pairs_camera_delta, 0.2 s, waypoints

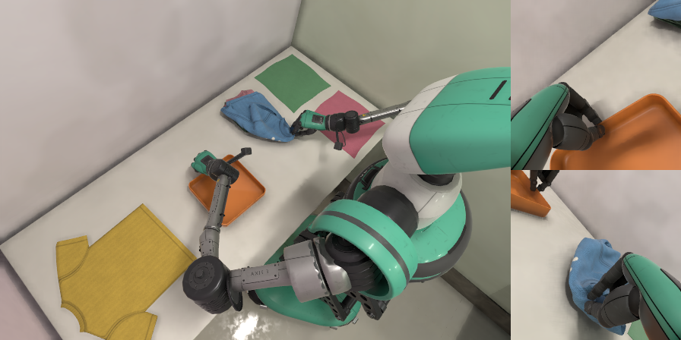R 154 -146 1172, -47 27 84, -84 -41 -35, 0, tips 15 35 124, 17 50 125, 6 45 63, -10 43 56, -22 42 51. L -162 -3 1068, -9 38 92, 67 71 -23, 0, tips 15 -44 124, 16 -56 125, 6 -45 62, -10 -43 56, -22 -42 51. Base. Camera 992, 10 -46 -88

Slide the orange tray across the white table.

R: position x=+0 y=+0 z=+0 thumb thumb_x=+4 thumb_y=+33 thumb_z=-15 index index_x=+7 index_y=-31 index_z=-18 middle middle_x=+0 middle_y=-1 middle_z=+0 ring ring_x=+0 ring_y=+0 ring_z=+0 little little_x=+0 little_y=+0 little_z=+0 | L: position x=-30 y=-4 z=-2 rotation rx=+0.3 ry=-0.3 rz=+0.2 thumb thumb_x=+4 thumb_y=-29 thumb_z=-15 index index_x=+6 index_y=+26 index_z=-14 middle middle_x=+0 middle_y=+0 middle_z=+0 ring ring_x=+0 ring_y=+0 ring_z=+0 little little_x=+1 little_y=+1 little_z=+0 | base forward=+0 left=+0 turn_left=+0.0
